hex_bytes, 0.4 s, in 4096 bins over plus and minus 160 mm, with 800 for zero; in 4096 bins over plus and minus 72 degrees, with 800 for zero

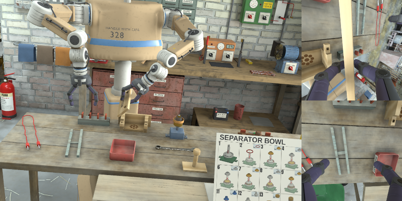R -263 612 1388, 9 100 3, 100 -9 -1, 93, tips 0 -55 146, 0 55 146. L -78 616 1483, -67 73 13, -75 -65 -13, 5, tips 0 9 145, 0 -12 146. Base. Camera 812, 3 38 92, 100 -9 0

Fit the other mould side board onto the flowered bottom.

80D8287FC8037FF8004258008008008008008007F77E47E77FC800801FFF8008008008008008007FB737777
